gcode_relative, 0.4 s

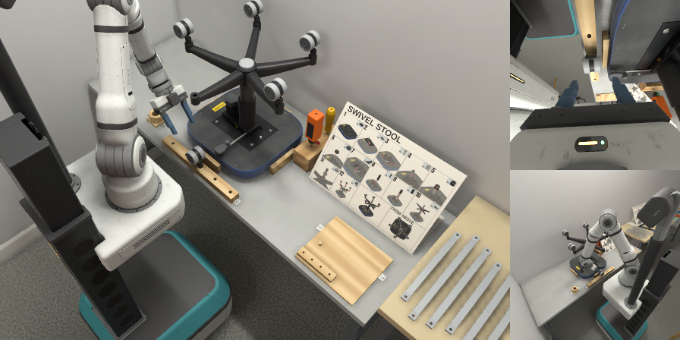R 333 114 851, 1 -58 -81, 100 2 0, 64. Base. Camera -239 -814 1965, 43 44 -79, 72 -70 0

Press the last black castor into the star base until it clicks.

G91 G1 X-6.1 Y-28.7 Z-42.3
